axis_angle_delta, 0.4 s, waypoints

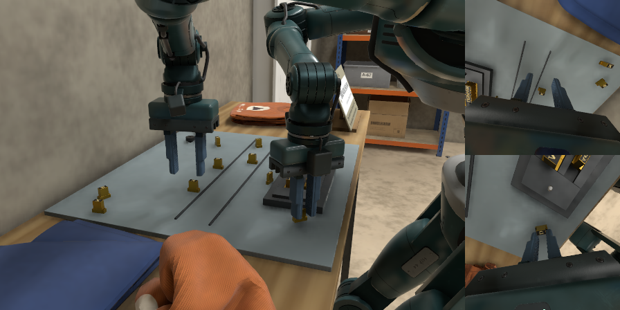R 238 133 42, 0 0 -100, -73 -68 -1, 16. L 449 136 90, 0 -1 -100, 99 13 0, 39. Base. Camera 134 737 355, 33 -88 -34, -94 -35 -1

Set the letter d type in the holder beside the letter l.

right position: 0.4 -1.1 4.2; rotation: 0.01 -0.01 1.00 20.0; gripper: 1.1
left position: 0.0 0.0 0.0
base: 0.0 0.0 0.0
